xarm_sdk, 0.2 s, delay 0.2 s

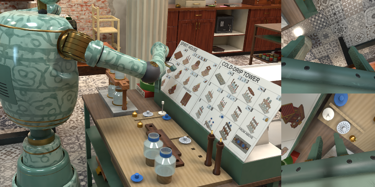R 555 -251 915, 1 1 -100, -93 -37 -1, 29. L 375 397 1064, 0 0 -100, -43 90 0, 110. Base. Camera -686 -1237 1520, 69 62 -37, 67 -74 2
right.set_servo_cartesian([554.8, -250.8, 914.5, -179.2, 0.3, -68.3])
right.set_gripper_position(223)
left.set_servo_cartesian([375.0, 397.1, 1064.0, -179.9, 0.0, -154.7])
left.set_gripper_position(850)
base.move(0.0, 0.0, 0.0)

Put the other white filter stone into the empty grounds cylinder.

right.set_servo_cartesian([556.2, -283.6, 887.0, -179.3, 0.5, -72.6])
left.set_servo_cartesian([375.0, 397.3, 1063.8, -179.9, 0.0, -154.7])
base.move(0.0, -0.1, 0.0)
